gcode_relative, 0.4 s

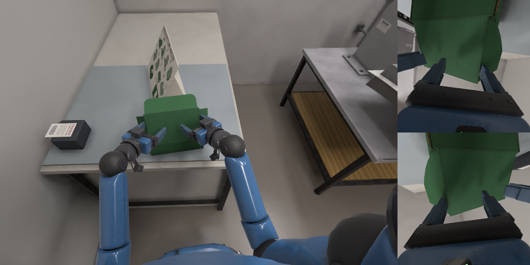R 571 -47 189, 80 46 -39, -49 87 3, 81. L 563 110 189, 82 -41 -39, 43 90 -3, 80. Base. Camera 103 -9 763, 59 -7 -80, -12 -99 0

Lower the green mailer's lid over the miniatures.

T1 G91 G1 X-19.4 Y-0.6 Z2.4 A0.1 B-4.7 C0.1 S80.5
T2 G91 G1 X-18.6 Y-0.4 Z2.4 A0.0 B-4.5 C-0.2 S79.5
